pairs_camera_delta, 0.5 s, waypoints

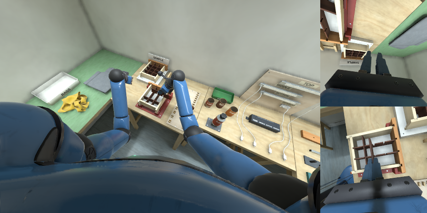R 0 -105 778, -44 25 86, 47 -75 46, 4. L -230 -191 774, -3 -15 99, -97 -25 -7, 18. Base. Camera 771, 0 -52 -85

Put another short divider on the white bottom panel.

R: position x=-47 y=-14 z=+37 rotation rx=+1.1 ry=-0.4 rz=+0.5 grip=-4 | L: position x=+1 y=+1 z=+0 rotation rx=+0.0 ry=+0.1 rz=+0.0 | base forward=+1 left=+1 turn_left=+0.0
